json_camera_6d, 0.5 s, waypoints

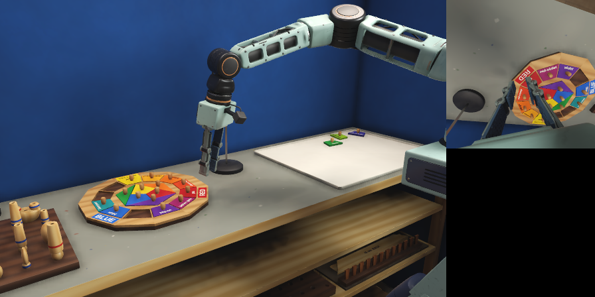R -40 47 1035, -15 92 37, -50 26 -83, 29. Base. Camera 448, -2 -95 -30
{"arm": {"position": [-0.040, 0.047, 1.035], "rotation": [0.853, 0.310, -0.420, -0.500, 0.256, -0.827], "gripper": 0.029}, "base": [0.000, 0.000, 0.000]}

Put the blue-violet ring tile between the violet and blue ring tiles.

{"arm": {"position": [0.107, 0.001, 1.171], "rotation": [0.772, 0.378, -0.511, -0.613, 0.232, -0.755], "gripper": 0.029}, "base": [0.000, 0.000, 0.000]}
